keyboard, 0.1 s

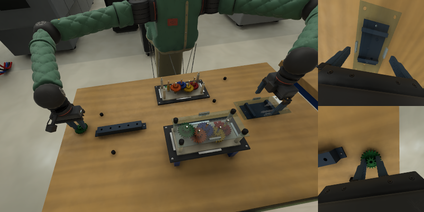R -396 559 329, 0 100 0, -99 0 -14, 27. L 455 516 409, 0 100 0, 15 0 -99, 110. Camera 587, -4 79 61, 100 5 0

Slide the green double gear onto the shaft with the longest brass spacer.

R> d14 r14 w8 q1 x26
